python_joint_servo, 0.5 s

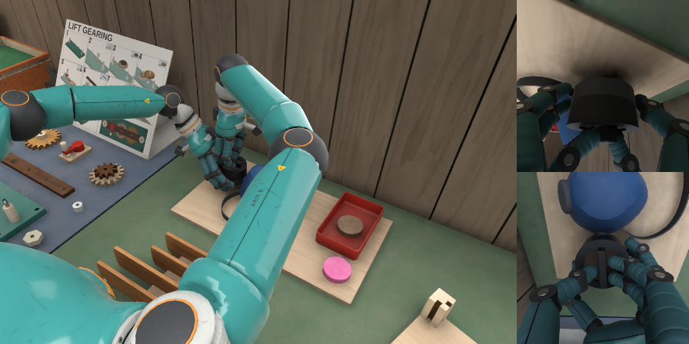R joints 111 39 -77 59 97 -89 -123, 625 -93 90, 2 4 -100, -98 22 -1, 12, tips 0 -16 145, 12 14 147, -12 14 147. L joints 110 30 -92 54 -47 52 37, 625 -90 44, 4 -60 -80, 100 7 0, 74, tips 0 46 146, 12 -46 147, -12 -45 146. Torso joints 431. Base. Camera -99 -353 691, 74 20 -64, 27 -96 2
right.servo_j([1.934, 0.676, -1.342, 1.028, 1.688, -1.553, -2.155])
right.gripper.move(0.012)
right.move_thumb(0.000, -0.016, 0.145)
right.move_index(0.012, 0.014, 0.147)
right.move_middle(-0.012, 0.014, 0.147)
left.servo_j([1.924, 0.518, -1.603, 0.944, -0.823, 0.899, 0.644])
left.gripper.move(0.074)
left.move_thumb(0.000, 0.046, 0.146)
left.move_index(0.012, -0.046, 0.147)
left.move_middle(-0.012, -0.045, 0.146)
torso.move(0.431)
base.move(0.000, 0.000, 0.000)

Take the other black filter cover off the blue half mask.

right.gripper.move(0.000)
right.move_thumb(0.000, -0.009, 0.144)
right.move_index(0.012, 0.008, 0.146)
right.move_middle(-0.012, 0.007, 0.146)
left.gripper.move(0.070)
left.move_index(0.012, -0.038, 0.147)
left.move_middle(-0.012, -0.040, 0.147)
